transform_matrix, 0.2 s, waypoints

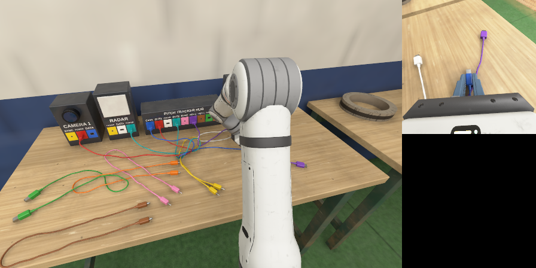R 520 -204 18, -24 -66 -71, -94 33 1, 15. Base. Head -12 38. Camera 8 133 530, 77 -16 -61, -20 -98 0
matrix: -0.232 -0.944 -0.236 0.520 -0.675 0.331 -0.660 -0.204 0.701 0.007 -0.713 0.018; gripper: 0.015
base: 0.000 0.000 0.000
head: -0.202 0.659

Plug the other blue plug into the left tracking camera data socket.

matrix: -0.234 -0.945 -0.230 0.521 -0.677 0.328 -0.659 -0.204 0.698 0.001 -0.716 0.026; gripper: 0.000
base: 0.000 0.000 -0.001
head: -0.201 0.659
